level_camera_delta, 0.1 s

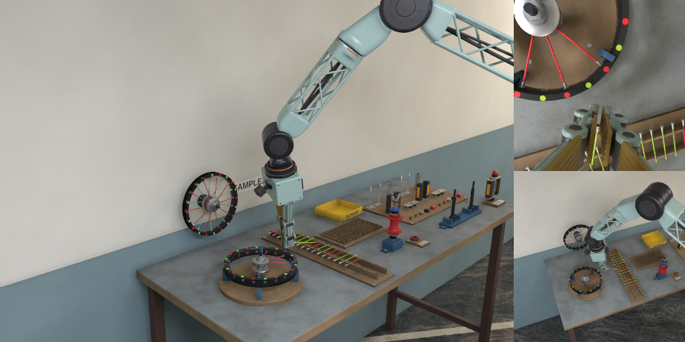R 92 646 1466, 11 98 19, -34 -15 93, 5. Base. Camera 733, 0 28 96, 100 0 0

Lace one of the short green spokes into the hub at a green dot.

R434496524500514510495 B500500500
